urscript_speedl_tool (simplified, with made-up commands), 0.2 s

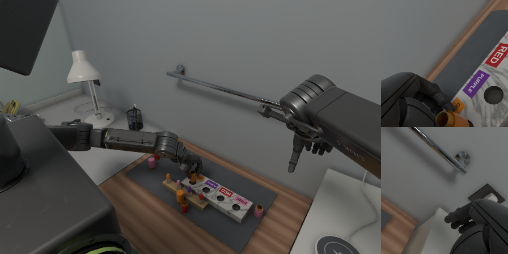R 247 345 409, 0 100 0, 72 0 70, 81, tips 13 -10 103, 18 89 104, 3 90 105, -11 90 102, -24 88 86. L 2 622 647, 0 100 0, -78 0 -63, 19, tips 13 -23 104, 21 -54 105, 5 -55 105, -8 -35 48, -18 -35 43. Base. Camera 1478, -1 54 84, 100 1 0

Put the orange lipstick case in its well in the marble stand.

right: speedl(in_tool([0.000, 0.000, 0.000, 0.00, 0.00, 0.00]), a=5)
right: rq_move(0)
right: set_thumb([0.000, 0.000, 0.000])
right: set_index([0.000, 0.000, 0.000])
right: set_middle([0.000, 0.000, 0.000])
right: set_ring([0.000, 0.000, 0.000])
right: set_little([0.000, 0.000, 0.000])
left: speedl(in_tool([0.000, 0.000, 0.000, 0.00, 0.00, 0.00]), a=5)
left: rq_move(242)
left: set_thumb([0.000, 0.000, 0.000])
left: set_index([-0.005, 0.006, -0.002])
left: set_middle([0.000, 0.000, 0.000])
left: set_ring([0.000, 0.000, 0.000])
left: set_little([0.000, 0.000, 0.000])
set_base([0.000, 0.000, 0.00])
